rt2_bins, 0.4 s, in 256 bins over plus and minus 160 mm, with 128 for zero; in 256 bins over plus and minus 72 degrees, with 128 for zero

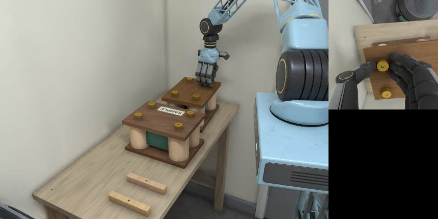R 374 -644 175, -1 0 -100, 37 93 0, 40, tips 0 -33 176, 30 30 178, 0 30 178, -30 30 178. Base. Camera 245 782 754, 23 -86 -47, -97 -24 -3

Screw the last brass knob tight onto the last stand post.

0 129 128 128 128 127 202 189 128 128 128 128 128 128 128 128 128 128 128 128 128 128 128
